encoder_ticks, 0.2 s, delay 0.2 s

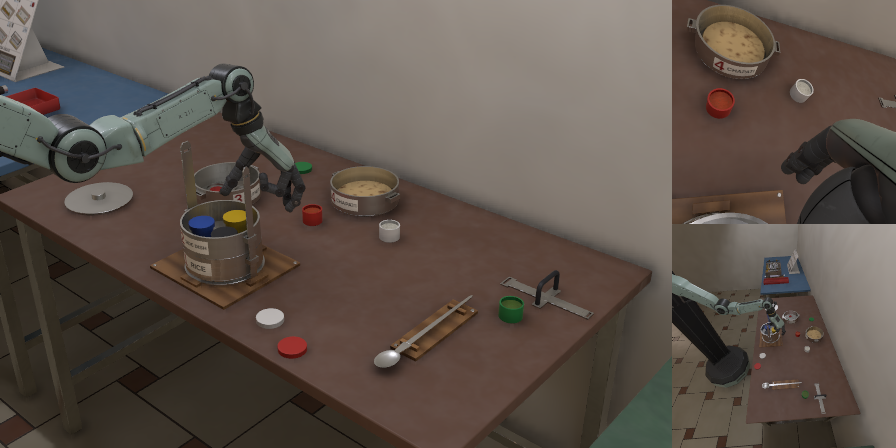R joints -37 46 55 -9 -86 31, 643 422 162, -33 -3 -94, 94 10 -33, 115, tips 19 -13 147, 31 123 150, 8 125 150, -13 47 83. Torso joints 713. Base. Camera 684 -1199 999, 6 87 -49, 100 -8 -2
1626,2567,2679,1949,1070,2397,115,19,-13,147,31,123,150,8,125,150,-13,47,83,713,0,0,2048

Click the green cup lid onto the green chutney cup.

1627,2573,2665,1950,1077,2397,115,19,-13,147,31,125,150,9,125,149,-13,48,80,713,13,0,2062
